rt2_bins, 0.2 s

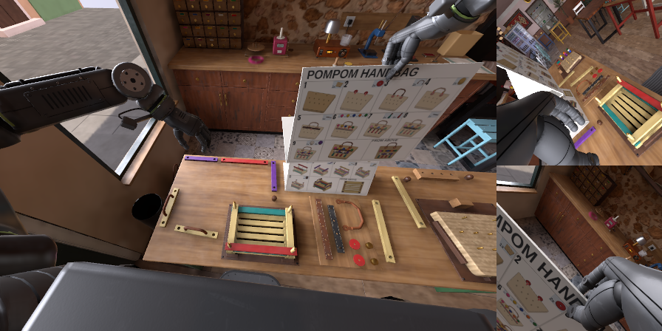R 581 -287 598, -10 -2 -99, 97 24 -10, 0, tips 12 30 104, 18 41 105, 2 40 103, -10 39 102, -22 39 91. L 443 195 433, 0 0 -100, 2 100 0, 39, tips 12 -13 105, 18 -65 106, 3 -65 106, -11 -65 102, -23 -67 92. Base. Camera 129 7 790, 59 6 -80, 10 -99 0

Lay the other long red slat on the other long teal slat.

0 128 127 128 128 128 128 255 128 128 128 128 129 128 128 127 127 128 128 128 128 128 128 128 128 128 128 128 128 131 128 128 128 128 128 128 128 128 128 128 128 128 128 128 128 121 128 104
